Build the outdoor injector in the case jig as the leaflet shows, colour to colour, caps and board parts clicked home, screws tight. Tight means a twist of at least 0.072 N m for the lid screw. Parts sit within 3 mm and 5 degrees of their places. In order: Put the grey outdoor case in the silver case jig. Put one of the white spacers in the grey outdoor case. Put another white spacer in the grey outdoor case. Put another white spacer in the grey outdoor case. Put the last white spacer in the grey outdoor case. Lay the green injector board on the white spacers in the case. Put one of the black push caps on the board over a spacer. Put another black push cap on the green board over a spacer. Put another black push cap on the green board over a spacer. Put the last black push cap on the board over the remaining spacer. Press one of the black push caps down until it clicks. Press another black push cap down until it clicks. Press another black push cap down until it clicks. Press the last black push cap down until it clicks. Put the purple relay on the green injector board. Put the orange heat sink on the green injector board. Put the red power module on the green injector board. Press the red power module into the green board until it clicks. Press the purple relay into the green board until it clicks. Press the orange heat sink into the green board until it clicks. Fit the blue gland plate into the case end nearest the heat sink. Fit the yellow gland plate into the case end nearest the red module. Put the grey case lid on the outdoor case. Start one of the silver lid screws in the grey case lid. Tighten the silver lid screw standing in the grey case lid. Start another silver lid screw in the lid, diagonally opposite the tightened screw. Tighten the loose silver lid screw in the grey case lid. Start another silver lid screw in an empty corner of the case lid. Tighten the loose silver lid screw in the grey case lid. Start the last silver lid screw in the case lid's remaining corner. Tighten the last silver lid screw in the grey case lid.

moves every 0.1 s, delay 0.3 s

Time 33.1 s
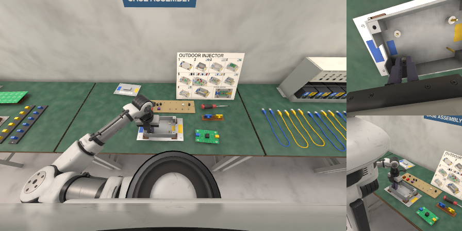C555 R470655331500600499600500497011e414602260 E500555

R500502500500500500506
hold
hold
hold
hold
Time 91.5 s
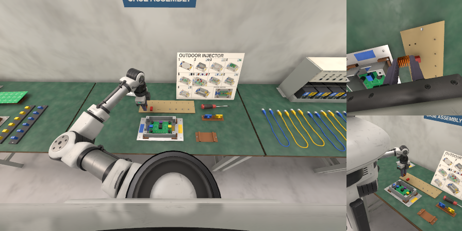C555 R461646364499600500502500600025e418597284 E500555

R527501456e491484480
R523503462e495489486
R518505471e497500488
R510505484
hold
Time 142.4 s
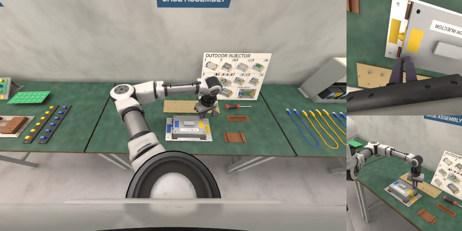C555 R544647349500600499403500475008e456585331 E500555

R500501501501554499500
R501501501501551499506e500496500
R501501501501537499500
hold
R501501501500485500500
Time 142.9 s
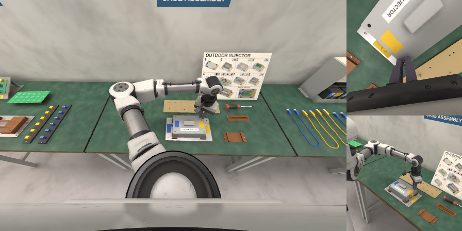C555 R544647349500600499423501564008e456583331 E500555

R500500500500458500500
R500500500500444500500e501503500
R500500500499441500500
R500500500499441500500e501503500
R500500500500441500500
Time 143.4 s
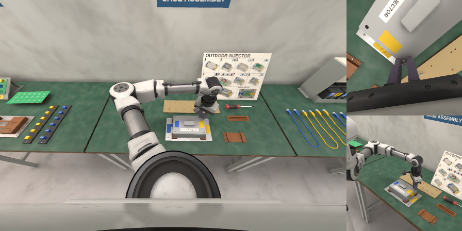C555 R544648349500600499407500536014e456584330 E500555

R500500500500441501500e500503500
R500499500499441500500
R500499500499441500500e501503500
R500500500500441501500
R500500500500441501500
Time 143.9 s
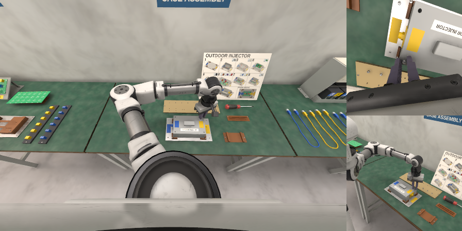C555 R544647349500600499422499437014e456587330 E500555

R500500500500441500500e500507499
R500500500499441500500
R500500500499441500500e499505499
R500500500500441500500
R500500500500441501500
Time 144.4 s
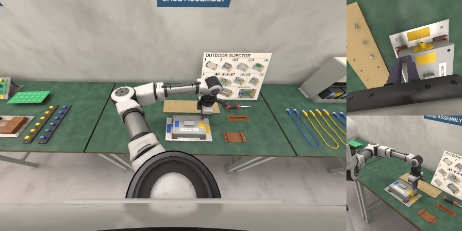C555 R544647349500600499516499401014e456590330 E500555

R500500500499441500500e501508499
R500500500499441500500
R500500500500441500500e500506499
R500500500500441500500
R500500500499441500500
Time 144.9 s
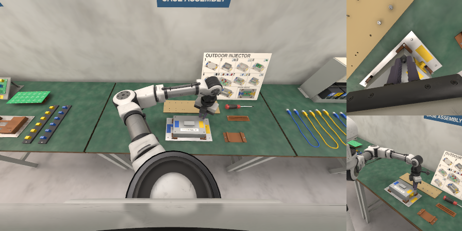C555 R544647349500600499597499474014e456593329 E500555

R500500500499441500500e502509499
R500500500499441501500
R500500500500444501494
R500500500500460500500e501506499
hold
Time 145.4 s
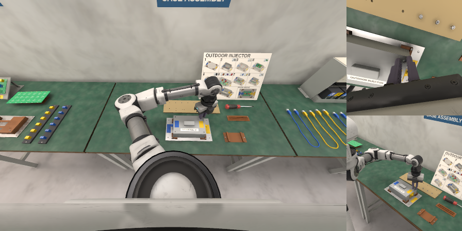C555 R544647349500600499571501571014e457598329 E500555

R499500500500515500500
R500500500500542500497
R500500500500556500500e499488502
R500500500500559500500
R500500500501559500500
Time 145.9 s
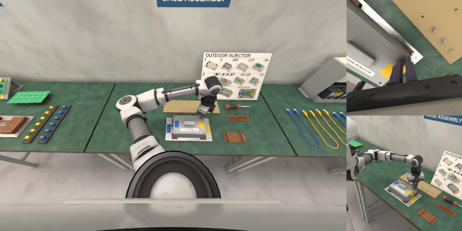C555 R544647349500600499572501569008e457598329 E500555

R500500499501559499500e499490501
R500500499500559499500
R500500499500559500500
R500500500500559500500e499492501
R500500500501559500500
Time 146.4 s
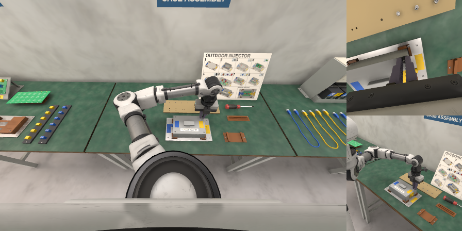C555 R544647349500600499596499472008e456593329 E500555

R500500500501559500500
R500500500500559500500e499492501
R500500500500559500500
R500500500500559500500e499491501
R500500500501559499500
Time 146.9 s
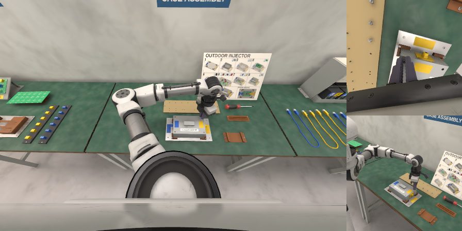C555 R544647349500600499514499401008e456590330 E500555

R500500500501559499500
R500500500501559500500e501494501
R500500500500559500500
R500500500500559500500e501494501
R500500500500559499500
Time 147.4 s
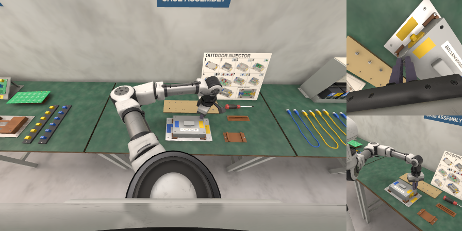C555 R544647349500600499428499431008e456587330 E500555

R500500500501559499500e500494500
R500500500501559499500
R500500500501559500500e499494500
R500500500500556500506
R501500500500540500500
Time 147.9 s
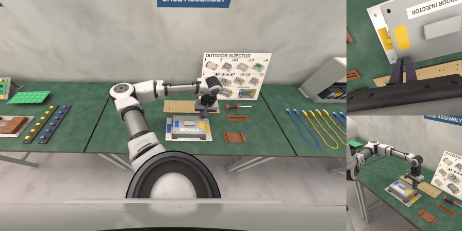C555 R544647349500600499404500528008e456584331 E500555

R500500500500522500500
hold
R500500501500502500500
R500500500
hold
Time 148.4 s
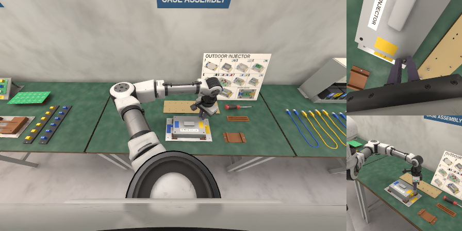C555 R544648349499600499436500577014e456584331 E500555

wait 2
R500500500500477500500e499498500
R500500500500454500500
R500500500500442500500
R500500500499441500500e501503500
R500500500499441500500
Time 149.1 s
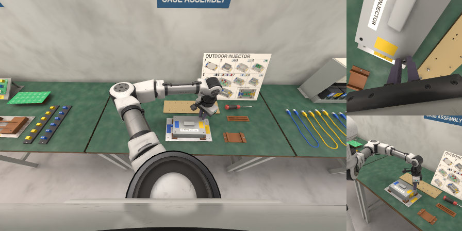C555 R544647349500600499416500554014e456583331 E500555

R500500501500441500500
R500500500500441501500e501505500
R500500500500441501500
R501500500500441500500e501503500
R500500500500441500500
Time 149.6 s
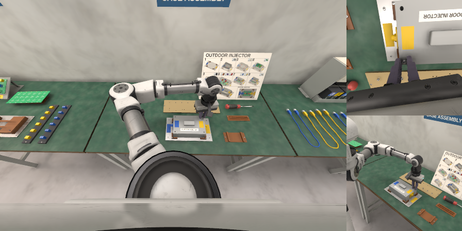C555 R544647349500600499407500464014e456585330 E500555

R500500500499441500500
R500500500499441500500e499506499
R500500500499441500500
R500500500500441501500
R500500500500441501500e501506500
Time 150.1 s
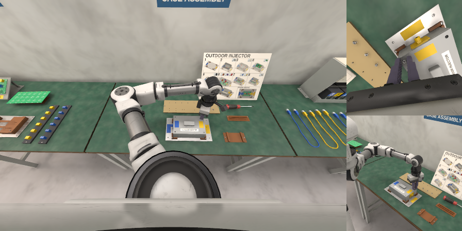C555 R544647349500600499484499401014e456589330 E500555

R500500500500441500500
R500500500499441500500e500506499
R500500500499441500500
R500500500500441500500e501507499
R500500500500441500500
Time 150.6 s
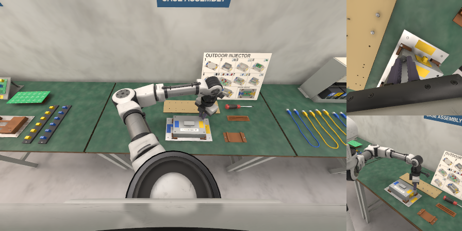C555 R544647349500600499578499437014e456592330 E500555

R500500500499441500500e501507499
R500500500499441500500
R500500500499441501500
R500500500500444501494e501509499
R500500500500460500500
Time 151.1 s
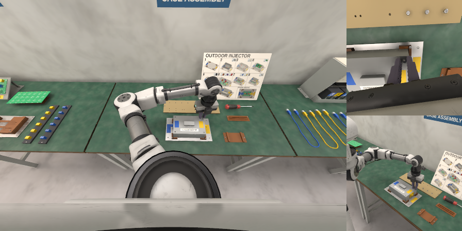C555 R544647349500600499589500546014e456597329 E500555

R500500500
R500500500500515500500
R500500500500542500500e499491502
R500500500500556500497
R500500500501559500500e497490501
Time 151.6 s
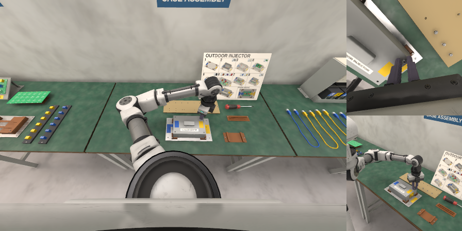C555 R544647349500600499552501585008e457599329 E500555

R500500500501559500500
R500500500500559500500e497489501
R500500500500559500500
R500500500500559500500
R500500500500559499500e500491501
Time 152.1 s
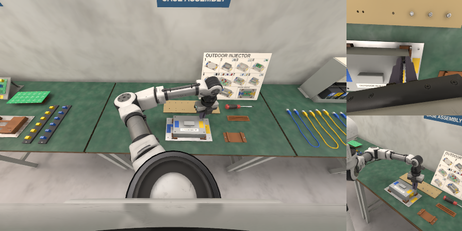C555 R544647349500600499600500493008e456594330 E500555

R500500500500559499500
R500500500501559500500
R500500500501559500500e500493501
R500500500500559499500
R500500500500559499500e498492500
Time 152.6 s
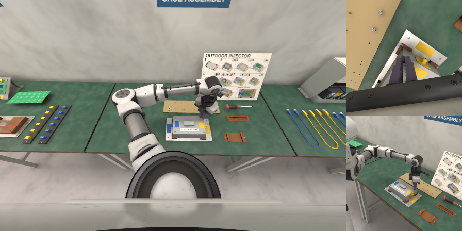C555 R544647349500600499544499410008e456590330 E500555

R500500500501559500500
R500500500501559500500
R500500500500559500500e501495501
R500500500500559499500
R500500500501559499500e499492500
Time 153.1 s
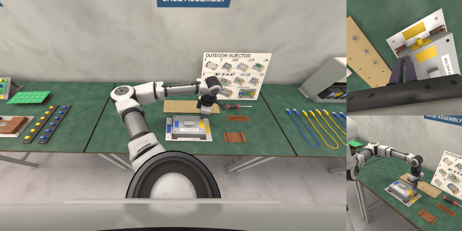C555 R544647349500600499453499412008e456587330 E500555

R500500500501559499500
R500500500501559500500
R500500500500559500500e502497501
R500500500500559500500
R500500500500556499506e500495500
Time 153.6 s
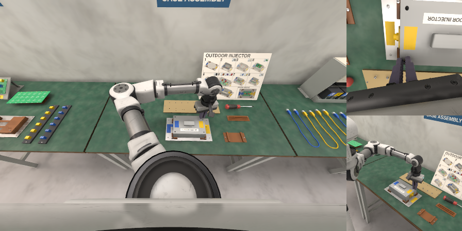C555 R544647349500600499400500507008e456584330 E500555

R500500500500540499500
hold
R501500500500485500500
R501500500500458500500e500502500
R500500500500444500500
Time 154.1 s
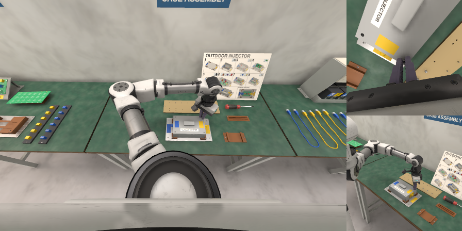C555 R544648349500600499433501574008e456583331 E500555

R499500500500441501500
R500500500500441501500e500504500
R500500500500441500500
R500500500500441500500e498503499
R500500500499441500500
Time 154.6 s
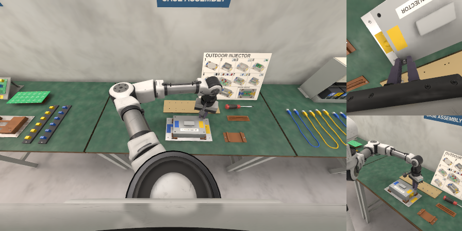C555 R544647349500600499400500505014e456585331 E500555

R500499500499441500500e501503500
R500500500499441500500
R500500500500441501500
R500500500500441501500e501505500
R501500500500441500500
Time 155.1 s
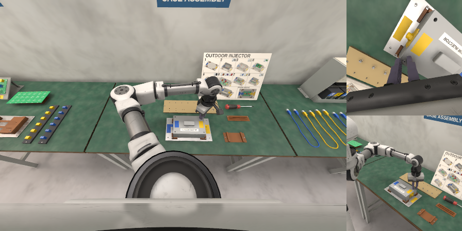C555 R544647349500600499446499416014e455587330 E500555

R500500500500441500500e499505499
R500500500499441500500
R500500500499441500500e499505499
R500500500499441500500
R500500500500441501500
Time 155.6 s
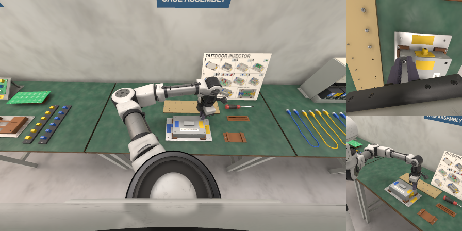C555 R544647349500600499546499411014e456591330 E500555

R500500500500441501500e502507500
R500500500500441500500
R500500500499441500500e500507499
R500500500499441500500
R500500500500442500500
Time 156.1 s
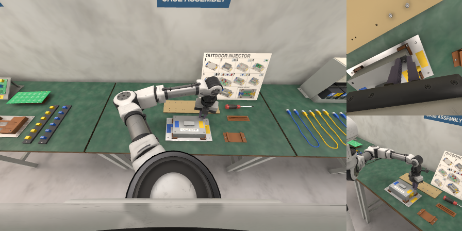C555 R544647349500600500600500506014e456594329 E500555

R500500500500445500494e501509498
R499500500500460500500
R500500500500478500500
R500500500500492500500
R500500500500498500497
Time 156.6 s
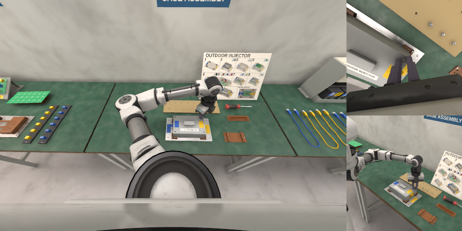C555 R544647349500600499558501581014e457599329 E500555

hold
hold
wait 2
R500500500500523500500
R500500500500546500500e499490502
R500500500500558500500
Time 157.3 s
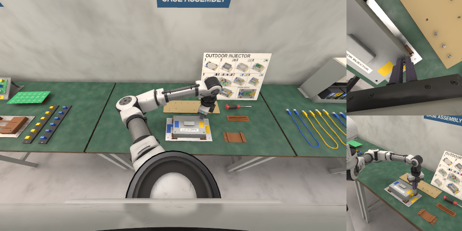C555 R544647349500600499548500588008e457599329 E500555

R500500500500559500500
R500500500501559500500e500489502
R500500500501559500500
R500500500500559500500
R500500500500559500500e499491501
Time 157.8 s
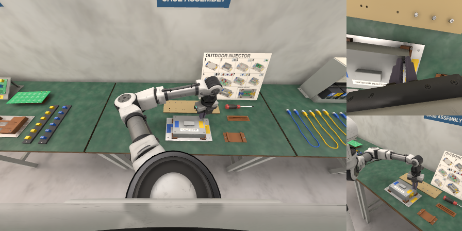C555 R544647349500600499599500514008e456595329 E500555

R500500500500559499500
R500500500500559499500
R500500500500559500500e499492501
R500500500501559500500
R500500500501559500500e500492501
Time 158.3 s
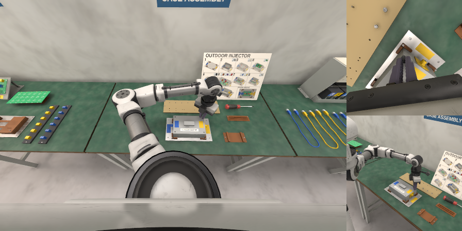C555 R544647349500600499561499421008e456591330 E500555

R500500500501559500500
R500500500501559500500e501494501
R500500500500559499500
R500500500500559499500e499494500
R500500500501559500500
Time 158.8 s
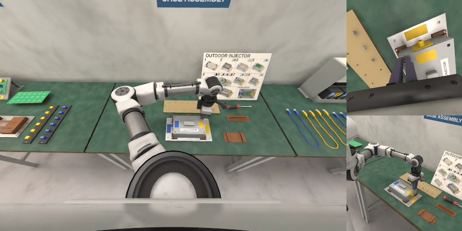C555 R544647349500600499462499407008e456588330 E500555

R500500500501559500500e500491501
R500500500500559499500
R500500500500559499500
R500500500501559499500e500494500
R500500500501559500500
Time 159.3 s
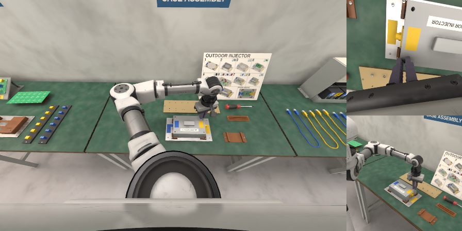C555 R544647349500600499401500486008e456584331 E500555

R501500500501556500506
R501500500500540500500
hold
R500500500500485500500e500499500
R500500500500458500500
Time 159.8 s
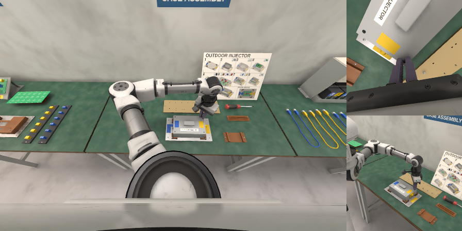C555 R544647349499600499431500572008e456583331 E500555

R499500500500444500500e499504499
R500500500499441500500e498505499
R500500500499441500500
R500500500500441500500e501502500
R500500501500441501500
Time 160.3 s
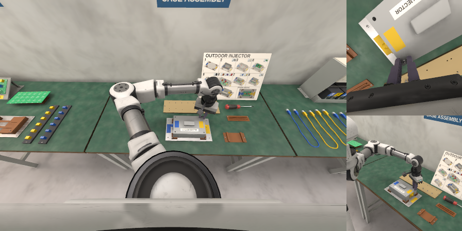C555 R544647349500600499401500516014e456584331 E500555

R500500500500441500500
R500500500500441500500e499506499
R500500500499441500500
R500500500499441501500e500504500
R500500500499441501500
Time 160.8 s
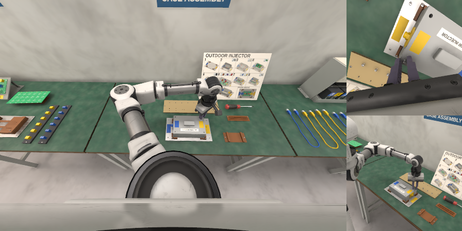C555 R544647349500600499437500422014e455587330 E500555

R500500500500441501500e500503500
R500500500500441500500
R500500500500441500500
R500500500499441500500e500506499
R500500500499441500500
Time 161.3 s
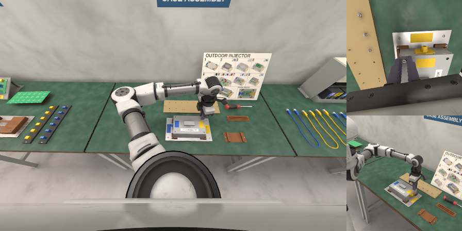C555 R544647349500600499536499407014e456589330 E500555

R500500500500441501500
R500500500500441501500e502508500
R500500500500441500500
R500500500499441500500e500507499
R500500500499441500500
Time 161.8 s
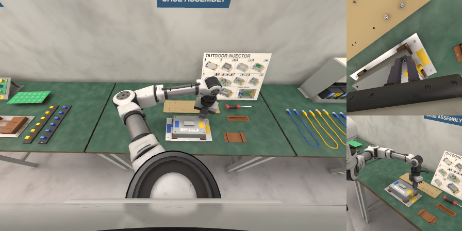C555 R544647349500600499600500495014e456593330 E500555

R500500500500441500500
R500500500500444500494e501509498
R500500500500460500500
hold
R500500500500515500500
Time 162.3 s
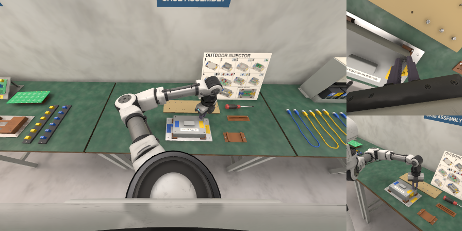C555 R544647349500600499564501577014e456598329 E500555

R500500500500542500497e500491502
R500500500500557500500
R500500499500559500500
R500500499500559500500e498491501
R500500499500559500500
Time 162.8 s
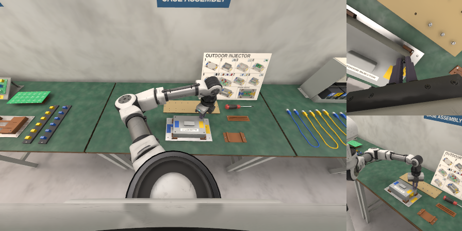C555 R544647349500600499585500553008e456596329 E500555

R500500499500559500500e500489502
R500500499500559500500
R500500499500559499500e497491500
R499500499500559499500
R499500499501559500500
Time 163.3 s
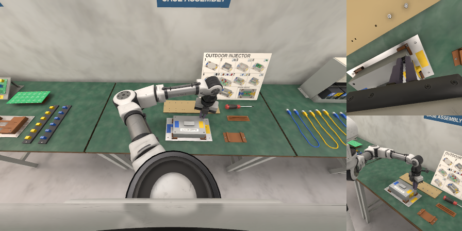C555 R544647349500600499588500453008e456592330 E500555

R499500500501559500500e501494501
R499500500500559500500
R499500500500559500500e500491501
R499500500501559500500
R499500500501559500500
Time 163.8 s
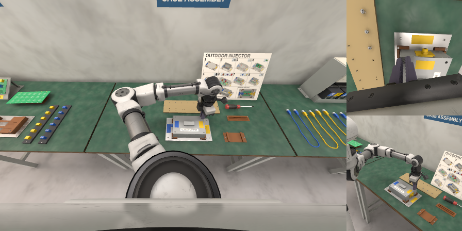C555 R544647349500600499493499400008e456589330 E500555

R499500501501559500500e501493501
R499500501501559500500
R499500501501559500500
R500500501500559500500e501494501
R500500501500559500500
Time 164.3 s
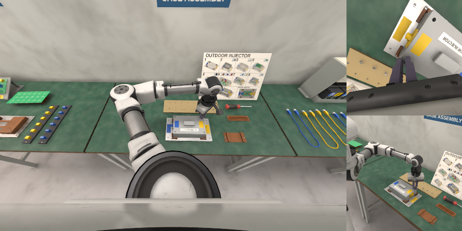C555 R544647349500600499410500456008e456585331 E500555

R500500501501559499500e500494500
R500500501501559499500
R501500501501556499506
R501500501501540500500e502497501
R501500501500521500500
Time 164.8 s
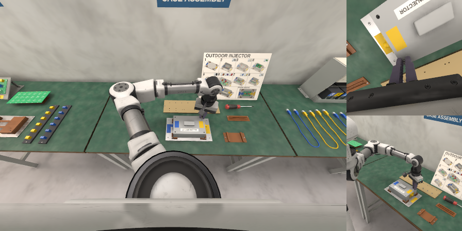C555 R544647349500600499417500556008e456583331 E500555

R500500500500508500500
hold
hold
hold
hold
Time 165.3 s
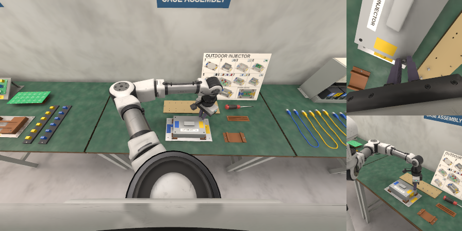C555 R544648349499600499437500577014e456583331 E500555

hold
R500500500500477500500
R500500500500454500500e500501500
R500500500500442500500
R500500500500441500500
R500500500499441500500e499505499
R500500500499441500500
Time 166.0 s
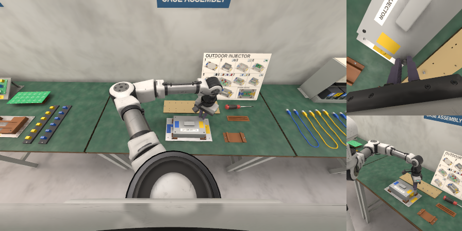C555 R544647349500600499407500536014e456582331 E500555

R500500500500441501500e500503500
R500501500500441501500
R500500500500441500500e501502500
R500500500500441500500
R500500500499441500500
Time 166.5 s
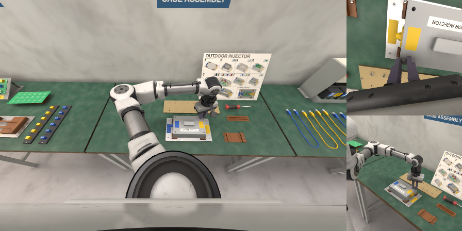C555 R544648349500600499416499445014e456586330 E500555

R500500500499441500500e499506499
R500500500499441500500
R500500500500441501500
R500500500500441501500e501505500
R500500500500441500500
